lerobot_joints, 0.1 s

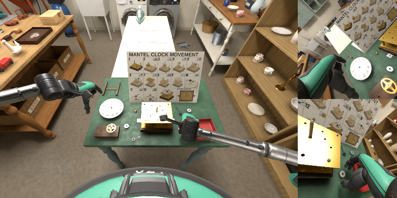R joints 28 50 -75 118 3 -83 100, 357 -168 902, 1 1 -100, 90 -43 1, 38, tips 15 20 124, 24 74 126, 6 73 125, -10 40 66, -21 39 59. L joints 64 78 -87 122 45 -45 47, 426 252 1032, 1 1 -100, -97 25 0, 72, tips 15 12 123, 15 -106 124, 6 -44 74, -10 -40 66, -22 -40 60. Torso joints 436. Base. Head 0 52. Camera 77 0 1489, 62 0 -78, 0 -100 0
{"right_j1.pos": 28.3, "right_j2.pos": 49.9, "right_j3.pos": -74.5, "right_j4.pos": 118.5, "right_j5.pos": 2.6, "right_j6.pos": -82.8, "right_j7.pos": 99.8, "right_grip.pos": 39, "right_thumb_x.pos": 14.8, "right_thumb_y.pos": 20.5, "right_thumb_z.pos": 124.3, "right_index_x.pos": 23.7, "right_index_y.pos": 73.7, "right_index_z.pos": 125.6, "right_middle_x.pos": 6.4, "right_middle_y.pos": 73.1, "right_middle_z.pos": 125.3, "right_ring_x.pos": -9.7, "right_ring_y.pos": 40.2, "right_ring_z.pos": 66.2, "right_little_x.pos": -21.4, "right_little_y.pos": 39.4, "right_little_z.pos": 59.3, "left_j1.pos": 64.4, "left_j2.pos": 77.9, "left_j3.pos": -87.1, "left_j4.pos": 122.4, "left_j5.pos": 45.5, "left_j6.pos": -45.3, "left_j7.pos": 46.7, "left_grip.pos": 75, "left_thumb_x.pos": 14.9, "left_thumb_y.pos": 12.5, "left_thumb_z.pos": 122.9, "left_index_x.pos": 15.4, "left_index_y.pos": -105.8, "left_index_z.pos": 123.6, "left_middle_x.pos": 6.0, "left_middle_y.pos": -43.8, "left_middle_z.pos": 74.1, "left_ring_x.pos": -9.7, "left_ring_y.pos": -40.4, "left_ring_z.pos": 65.9, "left_little_x.pos": -21.7, "left_little_y.pos": -39.5, "left_little_z.pos": 59.5, "t1.pos": 435.8, "forward.pos": 0.0, "left.pos": 0.0, "turn_left.pos": 0.0, "pan.pos": 0.1, "tilt.pos": 51.5}

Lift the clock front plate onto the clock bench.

{"right_j1.pos": 28.8, "right_j2.pos": 50.6, "right_j3.pos": -73.6, "right_j4.pos": 120.6, "right_j5.pos": 3.7, "right_j6.pos": -84.3, "right_j7.pos": 99.0, "right_grip.pos": 40, "right_thumb_x.pos": 15.0, "right_thumb_y.pos": 19.7, "right_thumb_z.pos": 124.4, "right_index_x.pos": 23.7, "right_index_y.pos": 73.6, "right_index_z.pos": 125.7, "right_middle_x.pos": 6.4, "right_middle_y.pos": 73.1, "right_middle_z.pos": 125.3, "right_ring_x.pos": -9.8, "right_ring_y.pos": 40.2, "right_ring_z.pos": 66.3, "right_little_x.pos": -21.5, "right_little_y.pos": 39.0, "right_little_z.pos": 59.5, "left_j1.pos": 64.4, "left_j2.pos": 77.9, "left_j3.pos": -87.1, "left_j4.pos": 122.5, "left_j5.pos": 45.4, "left_j6.pos": -45.3, "left_j7.pos": 46.7, "left_grip.pos": 75, "left_thumb_x.pos": 15.0, "left_thumb_y.pos": 11.8, "left_thumb_z.pos": 123.0, "left_index_x.pos": 15.4, "left_index_y.pos": -105.5, "left_index_z.pos": 123.8, "left_middle_x.pos": 6.1, "left_middle_y.pos": -43.8, "left_middle_z.pos": 73.9, "left_ring_x.pos": -9.8, "left_ring_y.pos": -40.5, "left_ring_z.pos": 66.1, "left_little_x.pos": -21.6, "left_little_y.pos": -39.5, "left_little_z.pos": 59.6, "t1.pos": 435.8, "forward.pos": 0.0, "left.pos": 0.2, "turn_left.pos": 0.0, "pan.pos": 0.0, "tilt.pos": 51.5}
